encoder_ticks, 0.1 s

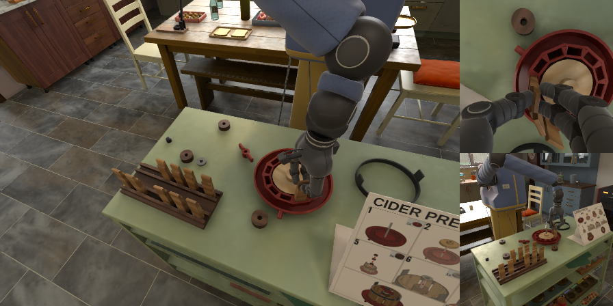R joints 112 8 -120 90 -66 23 -45, 789 63 126, -4 -3 -100, -82 -58 5, 3, tips 0 -14 176, 15 12 178, -15 10 178. Torso joints 669. Camera 1145 64 652, -55 -34 -77, -43 90 -9
3317,2139,687,3070,1302,2311,1539,3,0,-14,176,15,12,178,-15,10,178,669

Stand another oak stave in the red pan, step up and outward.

3318,2140,687,3070,1302,2311,1539,1,0,-15,176,15,12,178,-15,10,178,669
